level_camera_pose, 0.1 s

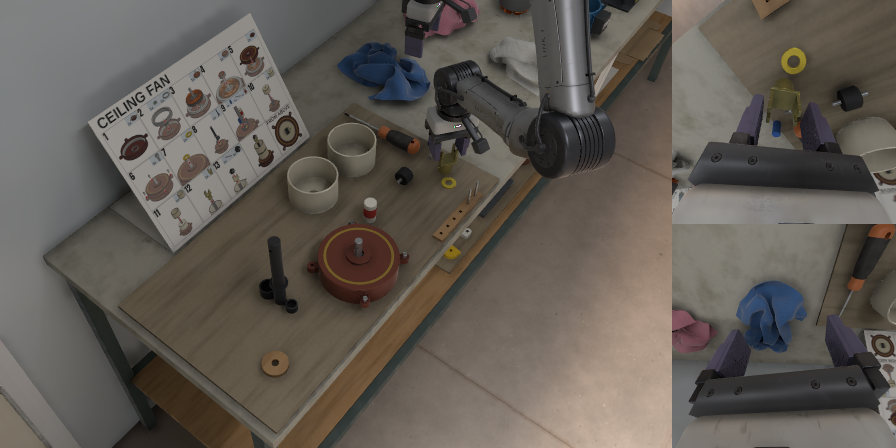R 187 921 1273, 0 100 0, -42 0 -91, 94. L 232 1031 1042, 1 100 0, -97 1 -26, 47. Base. Camera 1105, 0 78 63, 100 0 0
R547730568500600500458500409094 L558758510501600500403501474047 B500500500

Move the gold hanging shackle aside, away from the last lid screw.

L558760510501600500403501474045
